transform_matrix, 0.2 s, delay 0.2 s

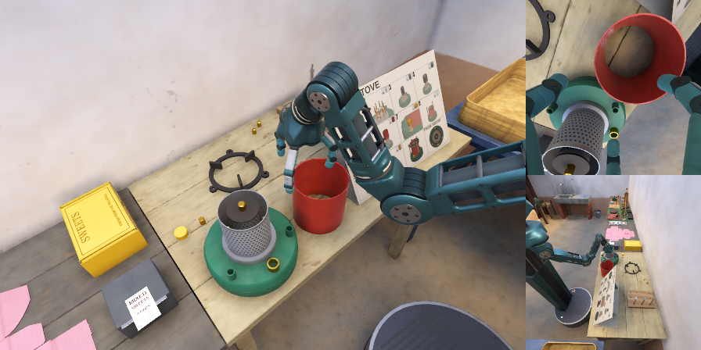R 492 257 208, 1 1 -100, -100 -9 -1, 117, tips 0 -68 153, 58 33 153, -58 33 153. Base. Camera 88 551 707, 62 -30 -72, -52 -85 -9
matrix: 0.094 -0.996 0.011 0.492 -0.996 -0.094 0.012 0.257 -0.011 -0.012 -1.000 0.208; gripper: 0.117; thumb: 0.000 -0.068 0.153; index: 0.058 0.033 0.153; middle: -0.058 0.033 0.153
base: 0.000 0.000 0.000

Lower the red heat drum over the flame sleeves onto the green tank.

matrix: 0.073 -0.997 0.002 0.481 -0.997 -0.073 -0.006 0.205 0.006 -0.002 -1.000 0.180; gripper: 0.147; thumb: 0.000 -0.084 0.153; index: 0.073 0.042 0.153; middle: -0.073 0.042 0.153
